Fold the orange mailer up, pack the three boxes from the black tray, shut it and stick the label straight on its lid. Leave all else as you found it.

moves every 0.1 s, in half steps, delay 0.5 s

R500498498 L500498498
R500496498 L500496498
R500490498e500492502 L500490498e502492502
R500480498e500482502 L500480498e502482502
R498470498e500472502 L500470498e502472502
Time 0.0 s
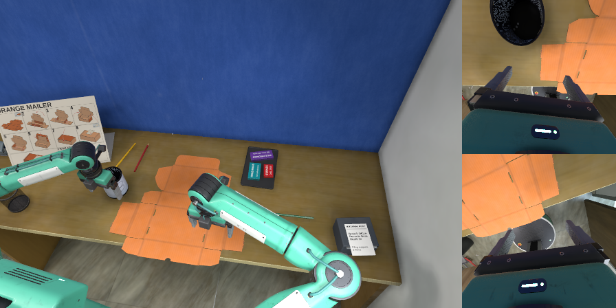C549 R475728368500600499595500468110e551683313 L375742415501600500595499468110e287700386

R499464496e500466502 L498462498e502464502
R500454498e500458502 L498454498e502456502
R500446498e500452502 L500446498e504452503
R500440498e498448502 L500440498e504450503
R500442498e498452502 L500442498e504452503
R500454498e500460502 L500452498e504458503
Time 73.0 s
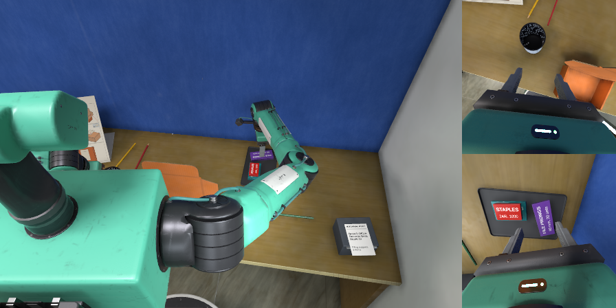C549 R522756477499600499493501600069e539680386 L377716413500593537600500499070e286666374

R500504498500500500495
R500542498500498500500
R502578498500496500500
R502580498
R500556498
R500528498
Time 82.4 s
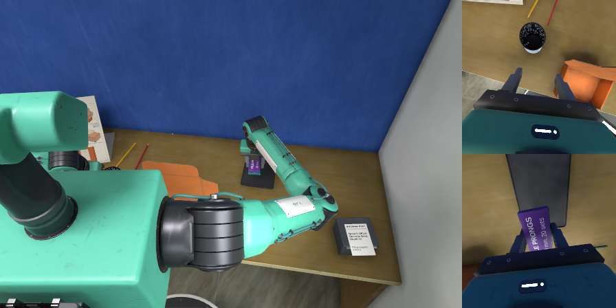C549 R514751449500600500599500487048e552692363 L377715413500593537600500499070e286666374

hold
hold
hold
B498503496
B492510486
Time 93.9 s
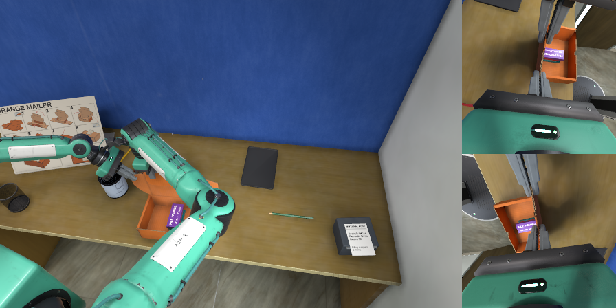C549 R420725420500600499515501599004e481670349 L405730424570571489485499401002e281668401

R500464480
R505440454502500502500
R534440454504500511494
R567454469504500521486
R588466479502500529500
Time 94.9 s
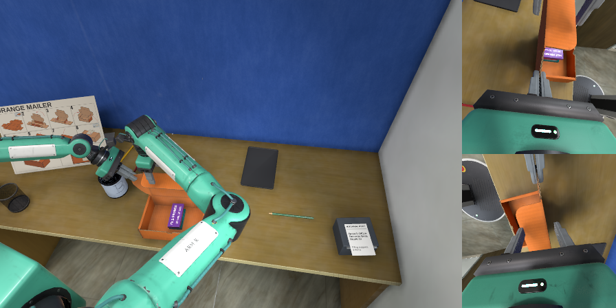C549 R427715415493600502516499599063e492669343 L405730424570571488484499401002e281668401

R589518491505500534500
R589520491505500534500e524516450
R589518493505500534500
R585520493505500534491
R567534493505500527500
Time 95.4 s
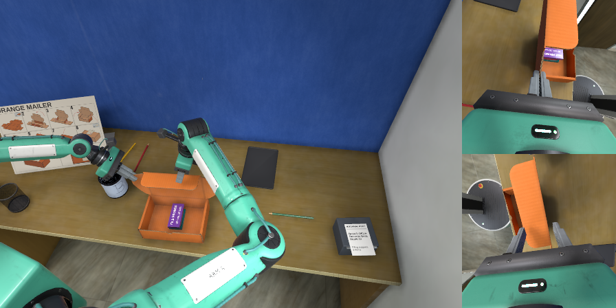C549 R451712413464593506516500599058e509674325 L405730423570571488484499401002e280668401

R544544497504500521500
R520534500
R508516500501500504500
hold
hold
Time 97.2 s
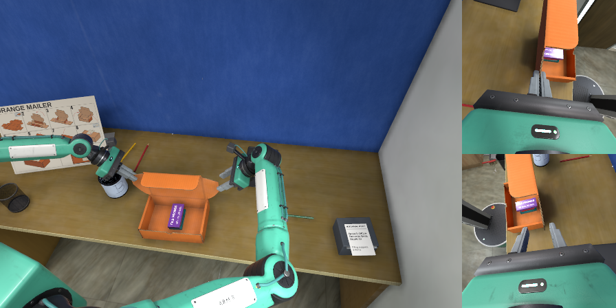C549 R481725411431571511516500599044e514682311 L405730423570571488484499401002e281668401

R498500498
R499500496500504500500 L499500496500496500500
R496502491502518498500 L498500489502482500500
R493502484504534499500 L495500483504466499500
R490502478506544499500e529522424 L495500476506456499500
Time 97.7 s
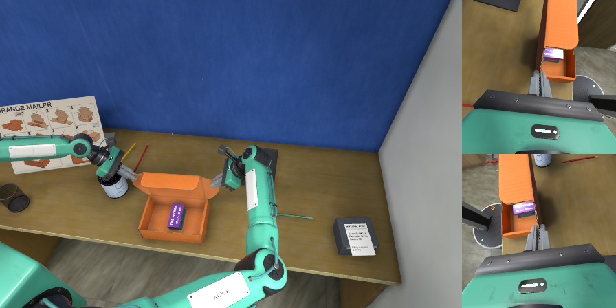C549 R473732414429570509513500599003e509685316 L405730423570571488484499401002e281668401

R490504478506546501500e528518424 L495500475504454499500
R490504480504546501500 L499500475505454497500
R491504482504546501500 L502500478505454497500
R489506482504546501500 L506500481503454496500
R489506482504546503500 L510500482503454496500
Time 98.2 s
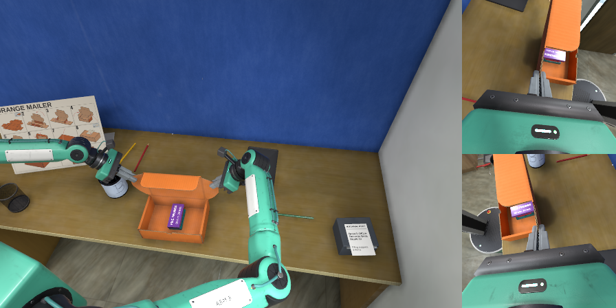C549 R473731413432571518525499597002e511687309 L405730422571571498496501400002e278667400

R489506482504544503500 L512500482503454496500
R487506483504544503500 L512500482503456495500
R485506485504544503500 L514500482503456495500e546566473
R482506486504544503500 L513500484503456495500e556562475
R482506488503544505500 L515500485501456494500e563564472
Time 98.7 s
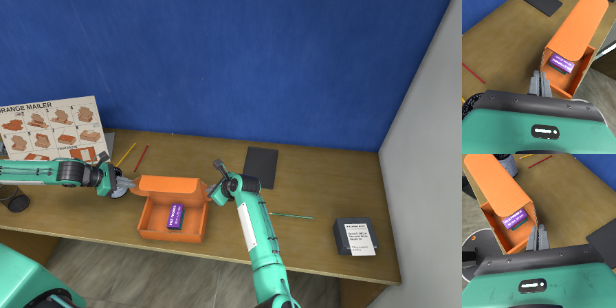C549 R471732408445568548562495579002e517691290 L404730416566569530537505407002e275679392

R480506488503542505500 L517500485502458492500e567562471
R480506490505542505500 L517500485504456493500e571558469
R477504491505542505500e420572482 L519498487504458493500
R476504495505542505500e409572488 L519498487502458492500
R476504495507540507500e404568493 L518498489502458492500
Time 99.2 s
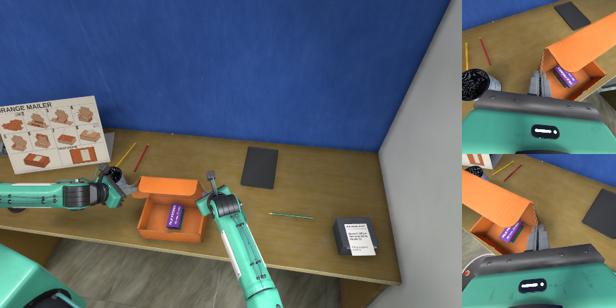C549 R468732404467564569588494547002e515696278 L406731412550565557571506430002e285698383

R476504497507540507500e401562496 L520498490502460490500
R478504498509540506500e399554496 L520500490504462491500
R479506494515532505500 L517504485510468490500
R480512486524520503500 L514508480518478489500
R486516479531508498500 L509514473526492491500
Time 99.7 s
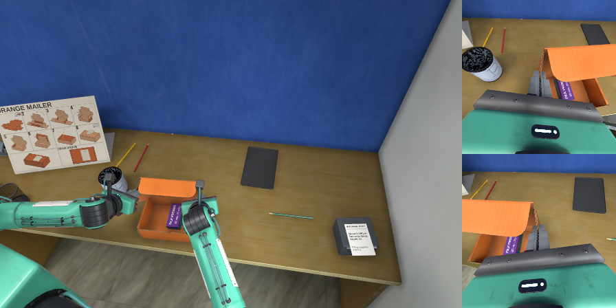C549 R464733402496561579600497508002e497714272 L409732409525560576594504465002e303713374

R487520473536500495500 L504516468532504494500
R489524473538494493500 L502520470535508497500
R489526475538492493500 L502522472537508497500e487502493
R490526480538494491500 L503524474538508495500e493502496
R490526480536494493500 L503524476535510497500
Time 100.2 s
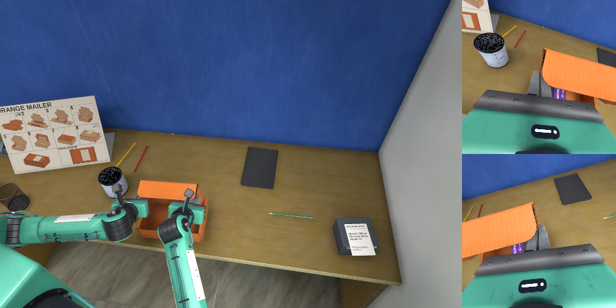C549 R461735400519553583597503475002e473726267 L412733407502552586600498499002e319721366

R489518485522496494500 L504516482523508498500
R489508492
hold
hold
L509498496500506500510
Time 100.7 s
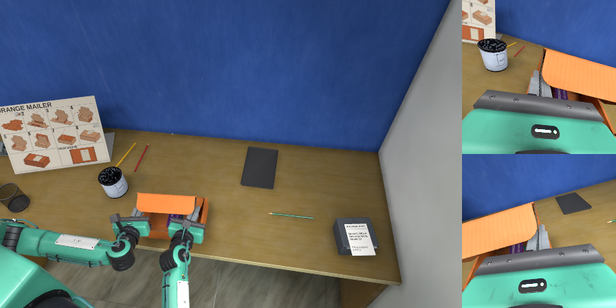C549 R461740394521522595597506478002e455730250 L411739400503522597600495498002e317722362

L507496495500506500507
hold
R498500500500498498500 L502498498502504500500
L502498498502502500509
hold
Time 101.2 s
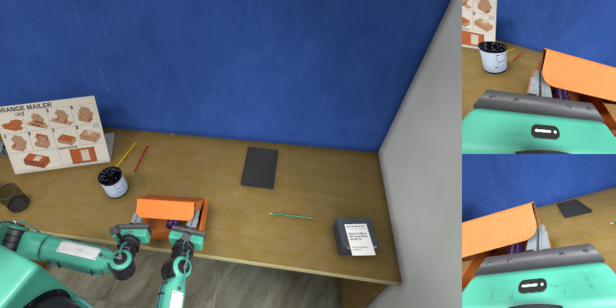C549 R460743392520512597597506479002e441731247 L410742399505513599600495496002e317723361

hold
hold
L499498494500502502500
L492492460497506504500
L482484429491510506511e474504487
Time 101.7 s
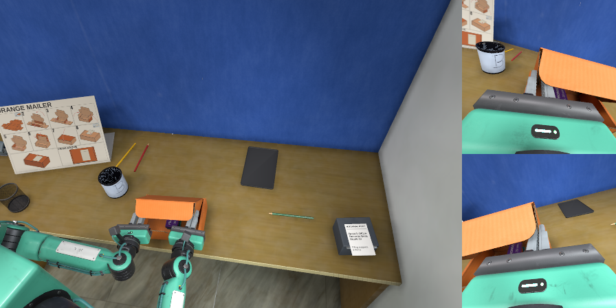C549 R460743392519512597598506480002e443730247 L411741398507512599600494494018e317723361

L466476438473516513500e449494498
L453470468456520518518e431480517
L451466490449524522500e429470531
L460464496450528525507e441466539
L477464504456532528500e462462547
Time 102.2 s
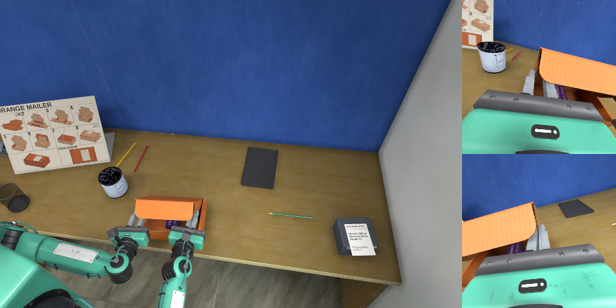C549 R459743392518512598598506481002e443730247 L410741393509514599600496492018e316723360

L493462507461536531505e485460556
L508460512465540534500e503458564
L515462515469542534505e517458569
L519462516471542533500
L521462516473544533504
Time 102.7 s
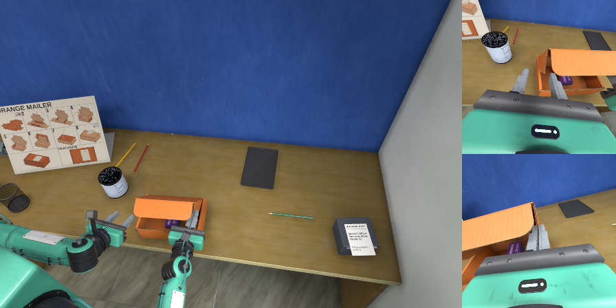C549 R459743392519512597598506481002e444731247 L400733387522553582595506470045e300718364

L525466515473546533500
L530472512473546533500
L543482511473548533500
L553492509475550532503
L564502507478550528500
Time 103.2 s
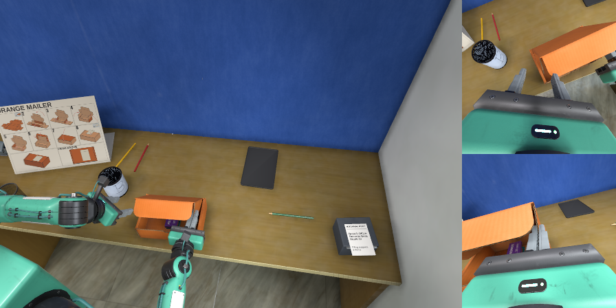C549 R459743392519512598598506481002e443730247 L403723391527581553574518435059e301708380

L571508504478552526500e586456540
L576512505480552527500e592448539
L572516506481550525500e592436539
L556530503484540519500e571456522
L536542503489526512494e546484503
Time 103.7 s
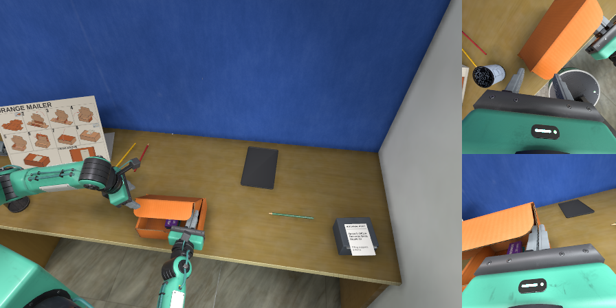C549 R459743392519512598598506481002e443730247 L414718394517596522533515407062e316697394

L516552499495514505500e522508492
L504548499
L498532498
L498514500
hold
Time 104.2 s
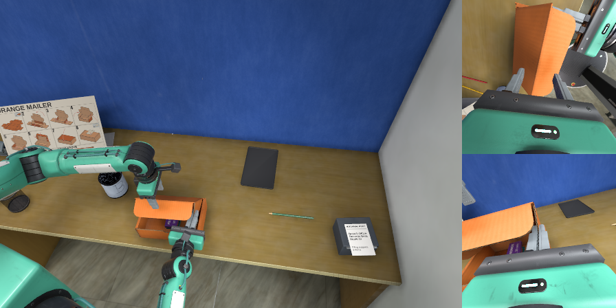C549 R459743392518512598598506481002e443731247 L431724396501600501490501401058e338685403

hold
hold
hold
hold
L498500500
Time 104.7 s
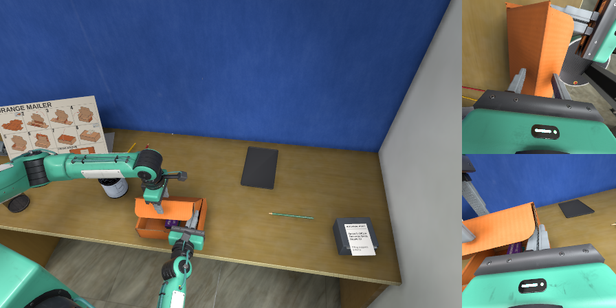C549 R459743392518512598598506481002e443731247 L433732396500600500486500401056e340687402

hold
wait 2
R498500498500502500510
R498500498500502500508
R498498500
hold
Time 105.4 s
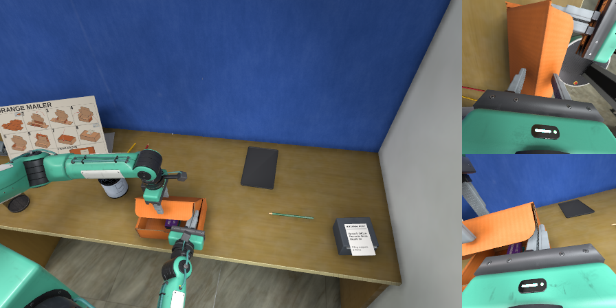C549 R459743392518512598598506481002e443731247 L433733396500600500486500401056e340687402

R498496500500500500508
hold
hold
hold
R499496475498498500500
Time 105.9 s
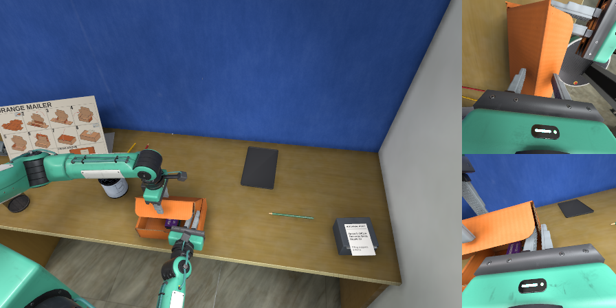C549 R459743392519512597598506480010e442731247 L433733396500600500486500401056e340687402

R500492439496496501500
R518488428492496511506 L498498498
R546484452487498526500
R569484481481500535505
R575486493476500538500e681442514
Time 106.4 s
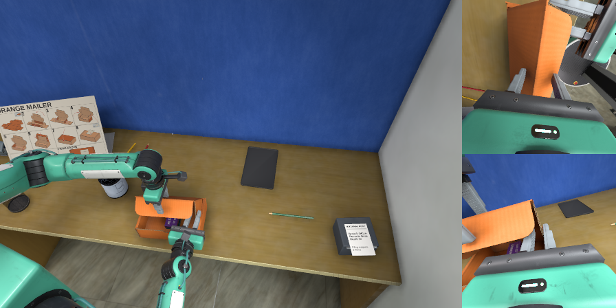C549 R459743392519512597598506480018e443731247 L433733396500600500486500401056e340687402

R577486493476502538504e667430519 L499506496508500500500
R579482491476504538500e649422520 L495514485523500498497
R585482493476506538500 L496516481525500497490
R593480496476510536500 L496510489515500497500
R599480504479514533500 L497510495513500498490
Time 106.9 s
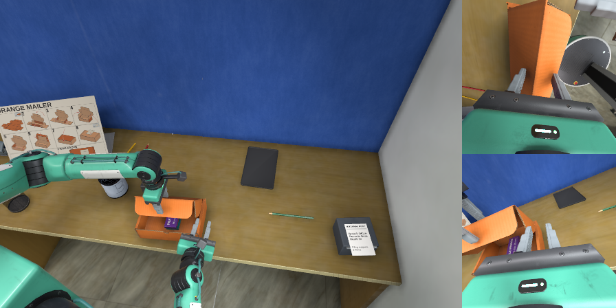C549 R469740381514526596596522480029e467724236 L433732396500600500486500401056e340687402

R602480508480518527500 L495522493521500496490
R604480511481520525500 L495532487531500496490
R604480511481520523500 L495536485536500495494
R602480508482520521500 L495536487536500495500
R605480507484520521500 L496536489536500495497
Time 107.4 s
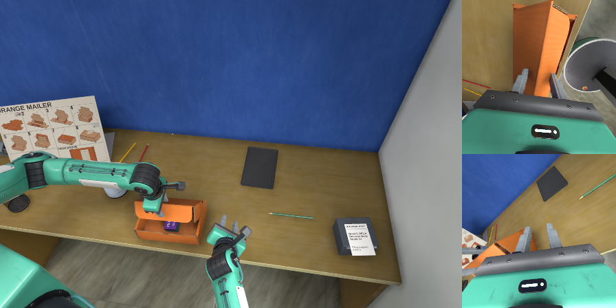C549 R492735380506548587582547468033e504704240 L433735394502599515487515402038e339688401

R604480499485520522500e536450522 L496538489536500495500
R603484486487520522500 L496540487534500495490
R601484475490518520500 L495532487519500498511
R597486464492516521500 L495518485494500501500
R597486456494516519500 L495508483475500505525
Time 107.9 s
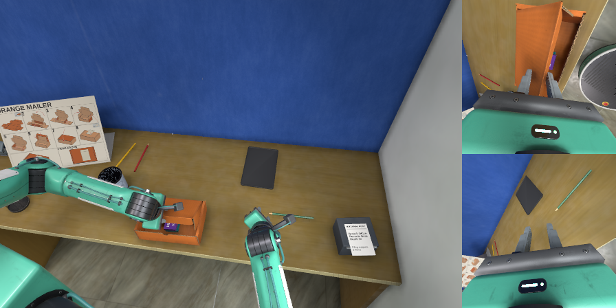C549 R520731382509563577563556446033e519689247 L432743391506590542488543410031e340691398

R591488451496516518500 L495502485467500504500
R590488447496514518500 L495500483467500504509
R591488445496514518500 L493500482466500505500
R590490447498514518500 L495508483468502506500e495500503
R590490449498514518500 L496528487469500504500e492506498
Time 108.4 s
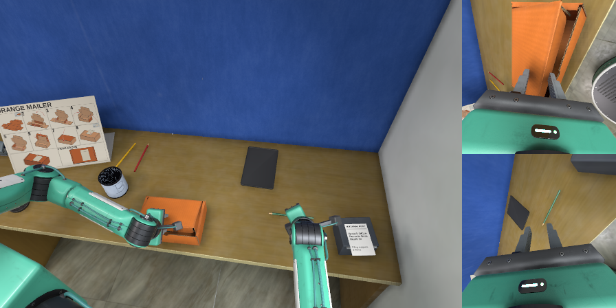C549 R547727377507572569541561432033e527677249 L432750387507584554489555417050e342695395

R592488447496514518500 L496538491477500502500e493510493
R590488447496516518500 L497536495487500502500
R588500448497514516500 L496524497
R581520453497512516500
R560550463498510512500
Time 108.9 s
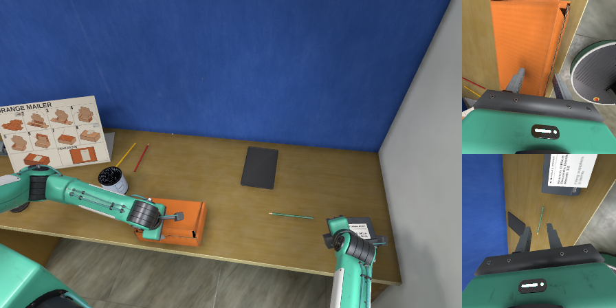C549 R571725364503574567521565427033e529669244 L431751383504596529487529405060e340696395

R529580479
R505578493500502500500
R498542500
hold
hold
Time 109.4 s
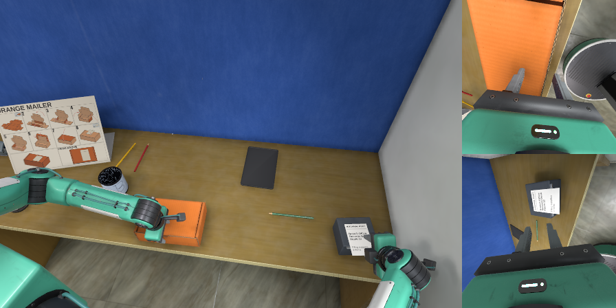C549 R594727351499576565502565424033e530670248 L431758383503598521487521403060e339698393

hold
hold
hold
R496496499
hold
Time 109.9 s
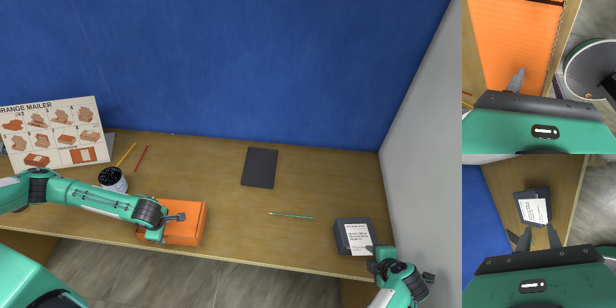C549 R596740349499576565500565424033e528677254 L431758383503598521487521403060e339698393

R496496499
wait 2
L495454503498500498497
L488414508497500495500
L470406529491502486482
L450428547482502478463
L436442563477502471500
L434448564478504469480
L437450561478504469500
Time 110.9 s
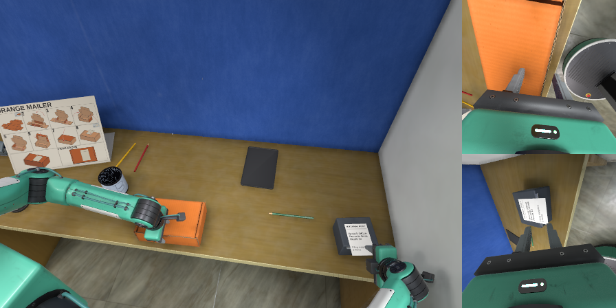C549 R596740349500577564500564423033e528677254 L431755383503598520487520403057e338697394

L445454552479504471500
R498498498 L462470535486502481500
L482484517494500491500
L495494505
hold
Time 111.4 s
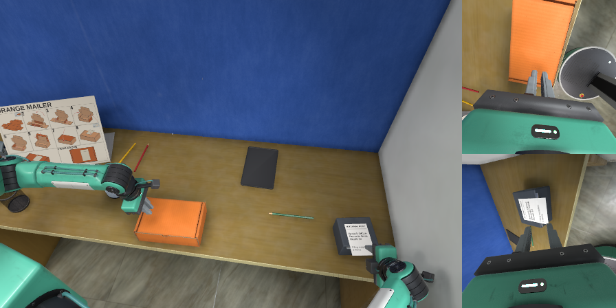C549 R596739349500577564500564423033e528677254 L419736395523597505488508401000e313690400

hold
hold
hold
hold
L496500499
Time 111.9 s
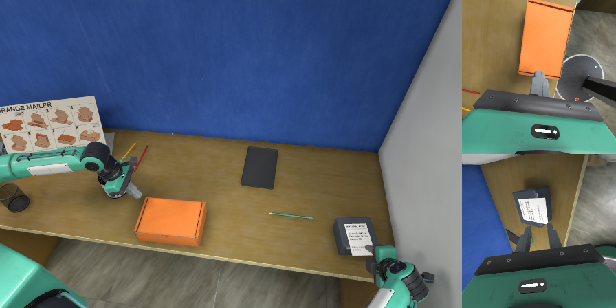C549 R596740349500577564500564423033e528677254 L411729403537593495487500401000e298685399

hold
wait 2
R502522509514502501500
R511548518529504500500
R511562527531504500500
R511552529525502499500
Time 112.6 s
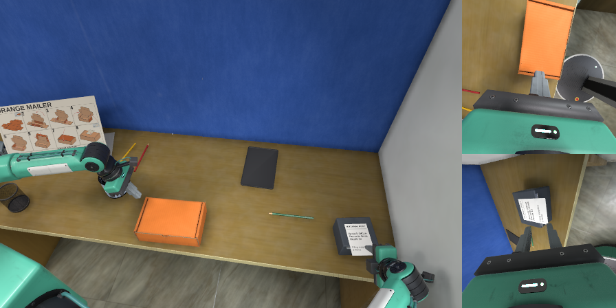C549 R596740349500577564500564423033e528677254 L411730403537593495487500401000e297685399

R504540533515502499500
R498528532
R498512522
hold
hold
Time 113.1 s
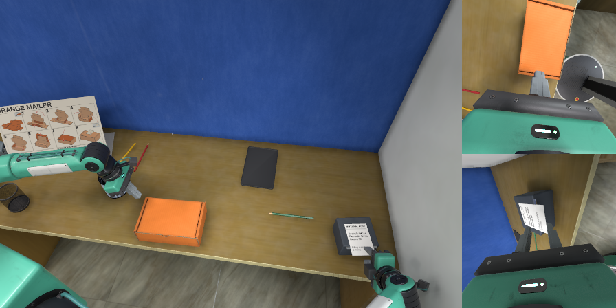C549 R598749353501565576498576435033e524685260 L411730403537593495487500401000e297686399

R496498497500500500467
hold
hold
hold
R497506505
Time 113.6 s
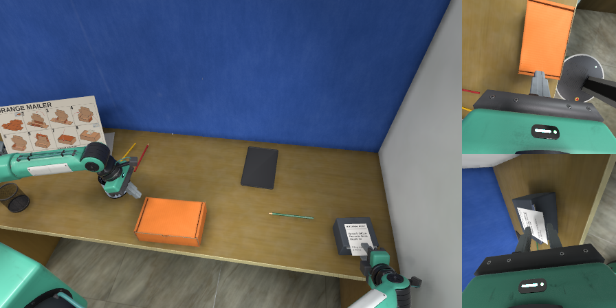C549 R599755358501562579498579438033e522689272 L411730403537593495487500401000e297685399

R497494505
R495474505
R495454505e513482468
R493430505
R494424501
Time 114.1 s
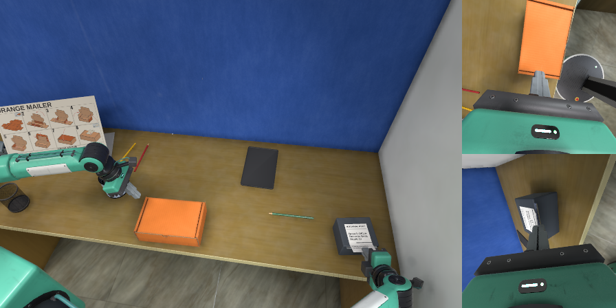C549 R599753357502560580499580440001e522688272 L410729403537593495487500401000e297685399

R494418501
R496408497
R491402492
R463412493
R429434500
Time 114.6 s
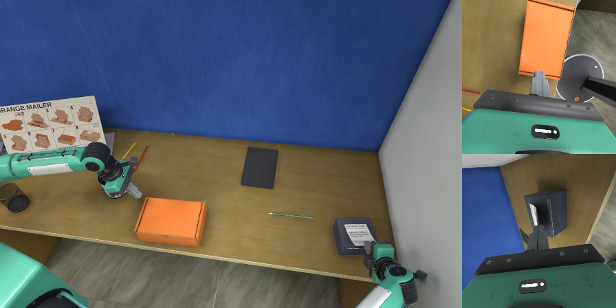C549 R599743359501562579498579438000e524685265 L411730403537593495487500401000e297686399

R402464509502500500500e502466431
R391486517502502500500e499470443 L496498499
R386502518502502500500e497476454
R386504520504502501500e499478465
R388504518
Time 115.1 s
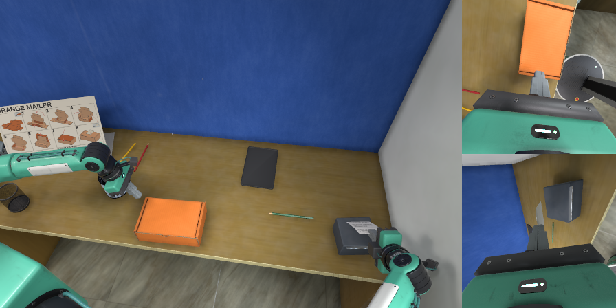C549 R594721359502562579498579438000e528677252 L411730403537593495487500401000e297686399

R389502516502502500500
R389502516502502500500
R388502518
R388502518504502501500
R390502519
